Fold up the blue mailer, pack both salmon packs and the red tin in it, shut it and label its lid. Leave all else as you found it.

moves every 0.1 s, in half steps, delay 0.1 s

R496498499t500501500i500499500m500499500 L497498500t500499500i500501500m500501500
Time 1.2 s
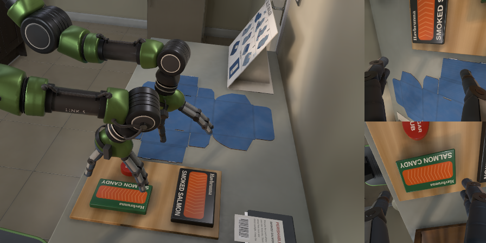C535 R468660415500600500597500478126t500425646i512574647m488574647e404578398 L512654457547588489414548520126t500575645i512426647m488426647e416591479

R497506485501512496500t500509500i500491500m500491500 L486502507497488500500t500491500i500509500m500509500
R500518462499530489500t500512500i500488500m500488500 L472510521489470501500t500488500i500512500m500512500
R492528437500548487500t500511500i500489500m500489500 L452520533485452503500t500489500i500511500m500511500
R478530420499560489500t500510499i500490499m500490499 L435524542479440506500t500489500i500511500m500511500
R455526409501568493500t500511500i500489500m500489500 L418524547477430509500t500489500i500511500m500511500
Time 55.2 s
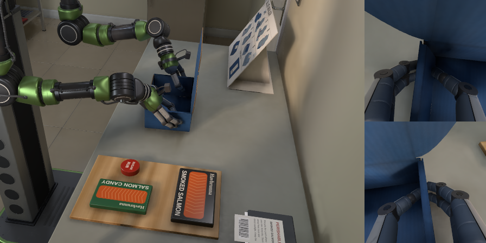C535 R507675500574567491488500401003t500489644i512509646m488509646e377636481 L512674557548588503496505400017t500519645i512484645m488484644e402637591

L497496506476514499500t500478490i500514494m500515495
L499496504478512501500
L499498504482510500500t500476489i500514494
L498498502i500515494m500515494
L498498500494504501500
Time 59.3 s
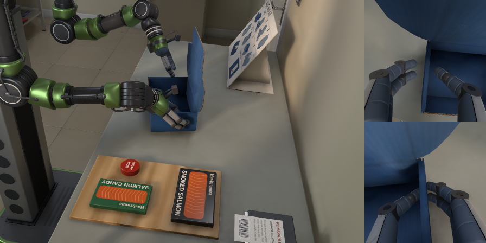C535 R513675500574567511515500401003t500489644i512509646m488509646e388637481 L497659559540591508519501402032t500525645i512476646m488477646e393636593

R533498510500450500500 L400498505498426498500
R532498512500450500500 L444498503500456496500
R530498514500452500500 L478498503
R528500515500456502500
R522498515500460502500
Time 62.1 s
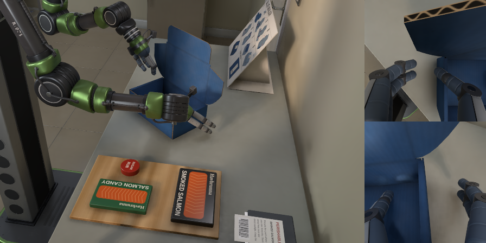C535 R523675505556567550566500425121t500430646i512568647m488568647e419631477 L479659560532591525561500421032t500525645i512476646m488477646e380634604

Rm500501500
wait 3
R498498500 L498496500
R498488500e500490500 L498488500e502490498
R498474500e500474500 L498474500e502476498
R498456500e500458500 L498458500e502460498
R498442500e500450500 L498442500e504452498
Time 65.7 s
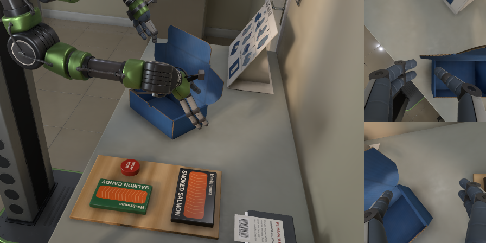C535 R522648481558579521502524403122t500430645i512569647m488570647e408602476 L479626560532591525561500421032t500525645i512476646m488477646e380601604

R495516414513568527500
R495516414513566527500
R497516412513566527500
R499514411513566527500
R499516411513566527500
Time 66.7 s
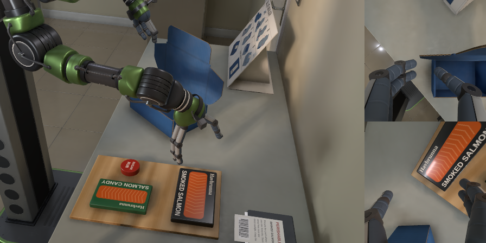C535 R521656443527596495414522453122t500430645i512569647m488570647e410601472 L479626560532591525561500421032t500525645i512476646m488477646e380601604

R499516411516572530500
R499516411516574530500
R499514415514572531500
R498510440509552521500
R498502468
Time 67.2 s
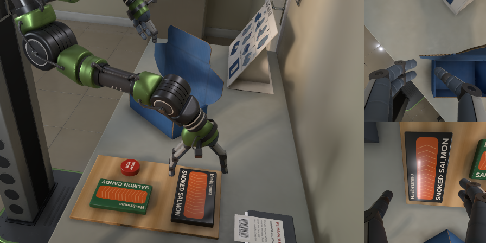C535 R521660425503600499400503504122t500430645i512569647m488570647e422596464 L479626560532591525561500421032t500525645i512476646m488477646e380601604

R497500490500510504500
hold
hold
R498498502500500500500
R500512500
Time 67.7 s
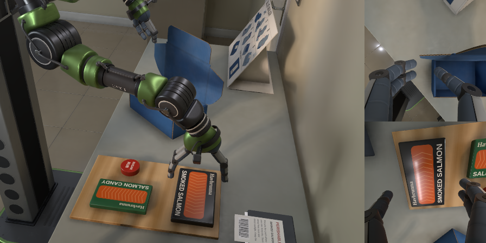C535 R521660422500600499401500512122t500430645i512569647m488570647e426594462 L479626560532591525561500421032t500525645i512476646m488477646e380601604

R500540500
R500560498500502500500
R500568498
R500562500
R498554500
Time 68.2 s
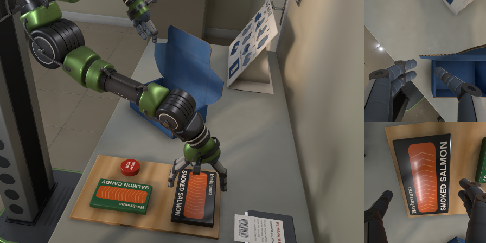C535 R521670422500600500401500513122t500430645i512569647m488570647e428592461 L479626560532591525561500421032t500525645i512476646m488477646e380601604

R498542502
R498528502
R496516502
hold
hold
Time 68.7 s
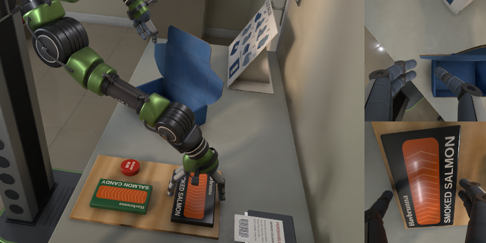C535 R521677422500600500401500513122t500430645i512569647m488570647e431591460 L479626560532591525561500421032t500525645i512476646m488477646e380601604

R498500500
hold
hold
Rt500505500i500496500m500496500
Rt500506500i500495500m500495500
Ri500495500
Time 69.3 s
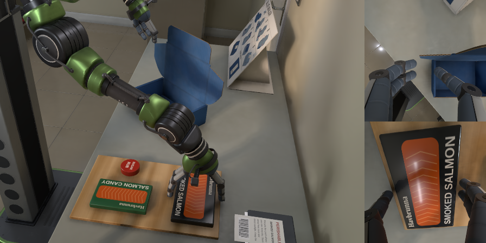C535 R521678422500600500401500513121t500431645i512569647m488569647e431590460 L479626560532591525561500421032t500525645i512476646m488477646e380601604

Rt500505500i500495500m500496500
Rt500505500i500495500m500496500
Rt500505500i500499500m500495500
Rt500501500i500499500m500501500
Rt500506501i500495501m500497501
Rt500511502i500490502m500492502
Rt500516502i500487502m500488502
hold
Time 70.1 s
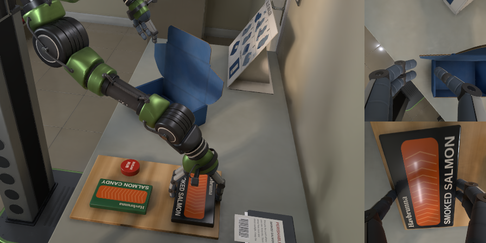C535 R521678422500600500401500513105t500440645i512562647m488562647e431590460 L479626560532591525561500421032t500525645i512476646m488477646e380601604

Ri500487501m500488501
R498494502
R498480502i500487502
R499462504500498500500
R494432517500496500500
R490410533500492500500
R485406554500488500500
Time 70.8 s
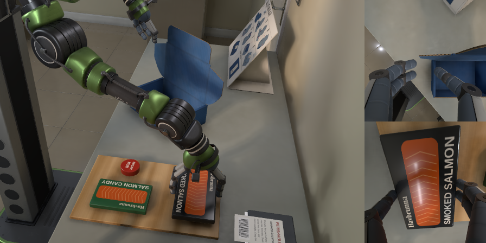C535 R521673423500600500401500512105t500440645i512562647m488562647e429592461 L479626560532591525561500421032t500525645i512476646m488477646e380601604

R479418575500482500500
R475436604500476500500
R468448629500468500500
R463458656500462500500
R459466670500458502500
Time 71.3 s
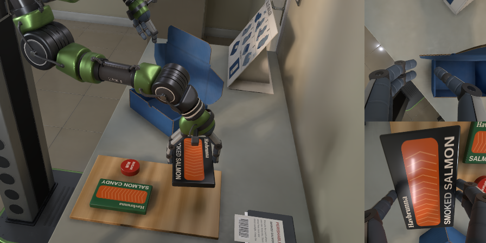C535 R517657439500600499400500498105t500440645i512562647m488562647e418598470 L479626560532591525561500421032t500525645i512476646m488477646e380601604

R456474679502456502500
R456480677502456502500
R459488668502458500500
R461496656502462500500
R464502648502464500500
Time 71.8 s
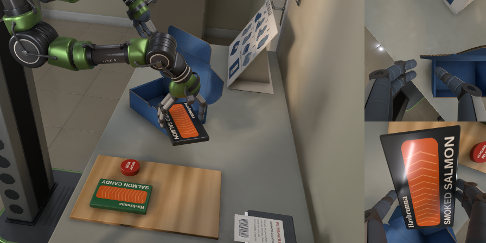C535 R509652475500600499405500468105t500440645i512562647m488562647e406602479 L479626560532591525561500421032t500525645i512476646m488477646e380601604

R466506643500466500500
R467508641500466500500
R465512637502466502500
R467518635502466502500
R467522625502468500500
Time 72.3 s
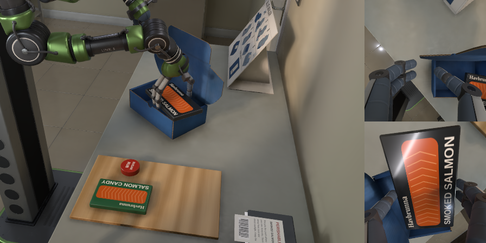C535 R502654505500600499416500445105t500440645i512562647m488562647e402603484 L479626560532591525561500421032t500525645i512476646m488477646e380601604

R477516588502478500500
R486508546
hold
hold
hold
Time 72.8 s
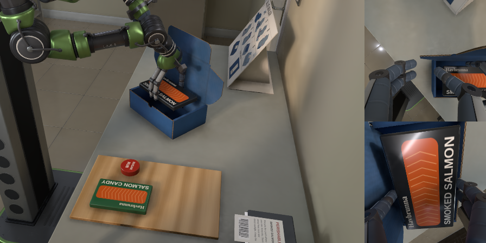C535 R498657522500600500425500434105t500440645i512562647m488562647e402603486 L479626560532591525561500421032t500525645i512476646m488477646e380601604

R512498486
R521504475500498500500
R521522477
R512546484
R503570496
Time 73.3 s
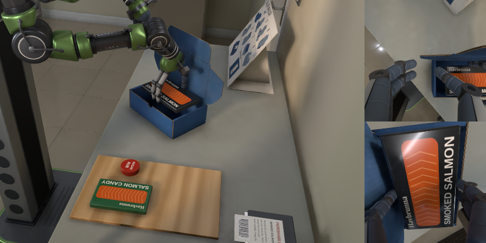C535 R501658519500600500426500433105t500440645i512562647m488562647e404603486 L479626560532591525561500421032t500525645i512476646m488477646e380601604

R498586498
R496586499
R496576499
R498554500
R498534500
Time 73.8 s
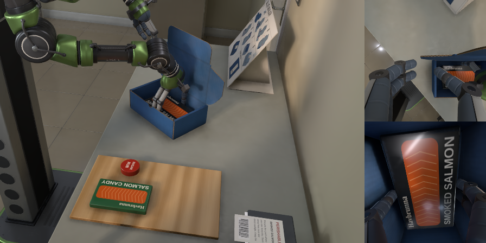C535 R501675518499600500426500433105t500440645i512562647m488562647e406602486 L479626560532591525561500421032t500525645i512476646m488477646e380601604

R498516500
hold
hold
hold
hold
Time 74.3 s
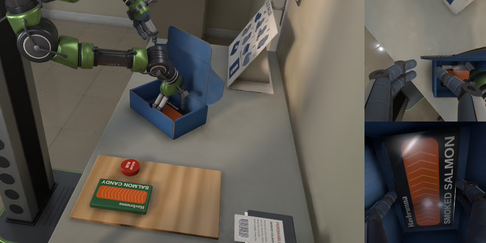C535 R501679518500600500426500433105t500440645i512562647m488562647e407602486 L479626560532591525561500421032t500525645i512476646m488477646e380601604

R498500500t500511501i500491501m500491501
Rt500504501i500497501m500497501
Rt500499500i500501500m500501500
Rt500498500i500502500m500502500
Rt500497500i500503500m500503500
Rt500497500
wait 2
R498492498
R498454498
R498412498
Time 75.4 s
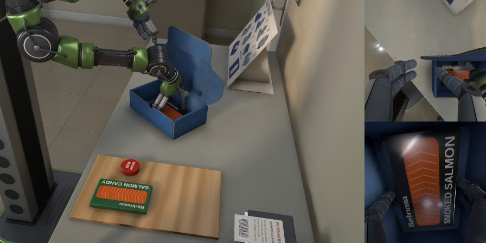C535 R501679519500600500426500433113t500435645i512565647m488565647e407602487 L479626560532591525561500421032t500525645i512476646m488477646e380601604

R498388500
R498390498t500499500i500499500m500499500
R492414487500498500500
R488438465498494498500
R474456421498484496500i500501500
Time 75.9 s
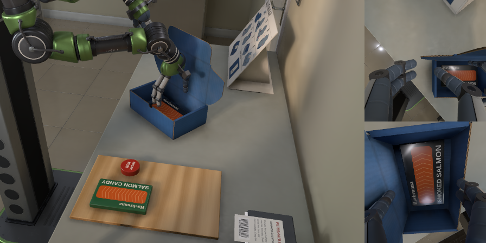C535 R501659517500600500426500432113t500434645i512564647m488565647e404603486 L479626560532591525561500421032t500525645i512476646m488477646e380601604

R460466376495474493500i500501500
R447472333495466491500
R440478310495460491500
R438484308495460491500
R441492316495462491500
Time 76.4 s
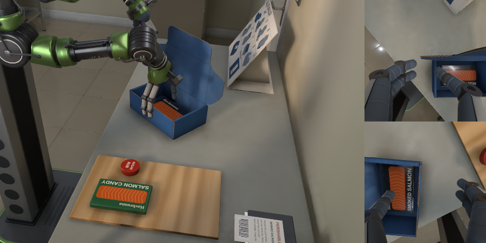C535 R492653488506600498442502419114t500434645i512565647m488565647e393604481 L479626560532591525561500421032t500525645i512476646m488477646e380601604

R446500329493464491500
R450504339493466491500
R451510347493468493500
R451514347495470493500
R451518349495470493500
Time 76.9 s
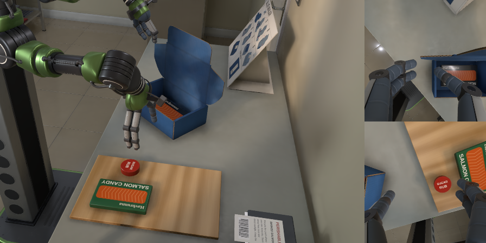C535 R481653453514599497464502407114t500434645i512565647m488565647e391604479 L479626560532591525561500421032t500525645i512476646m488477646e380601604

R451522349495470493500
R453530351493470495500
R456532360493472495500
R467524401496480497500
R481512448
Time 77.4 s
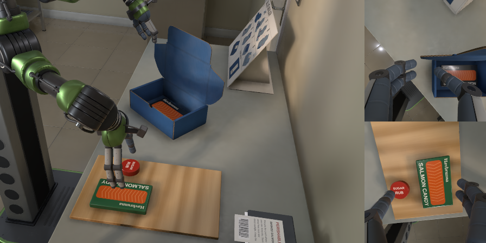C535 R472659423520598498485501401114t500434645i512565647m488565647e398603470 L479626560532591525561500421032t500525645i512476646m488477646e380601604

R492504483
R498500496498498500500
R498498500
hold
hold
